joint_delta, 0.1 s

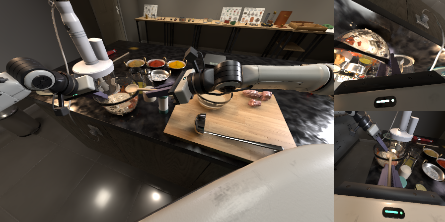R joints 92 70 -92 134 -122 32 37, 484 -102 135, 62 63 -46, 71 -70 0, 10. L joints 80 36 -74 94 65 -66 50, 631 96 62, 54 -31 -79, 21 95 -22, 11. Torso joints 353. Base. Head -22 47. Camera 144 -30 401, 63 -26 -73, -38 -93 0

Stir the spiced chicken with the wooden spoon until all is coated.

R492472506481484505516491 L497501502498506504499489 B500500500
